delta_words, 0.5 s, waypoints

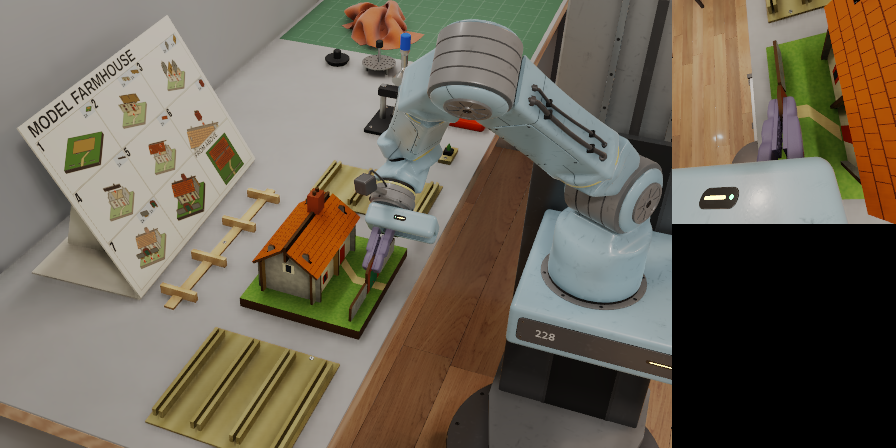R 52 784 995, -31 57 -76, -92 0 38, 3. Base. Camera 838, 0 58 81, 100 0 0

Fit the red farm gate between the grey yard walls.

R down 1 away 1 tipaway 0 open 14 B500500500
